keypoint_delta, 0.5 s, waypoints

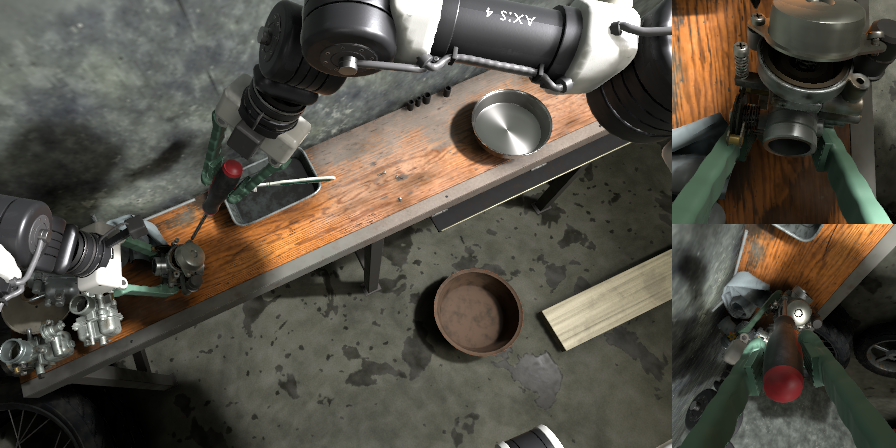R -182 562 286, -54 83 -14, 76 41 -50, 26. L -344 778 217, 34 94 7, 21 0 -98, 42. Camera 805, -5 93 37, 100 5 0

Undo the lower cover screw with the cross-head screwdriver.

R499501503535523496468480501 L501504500498500509502500491
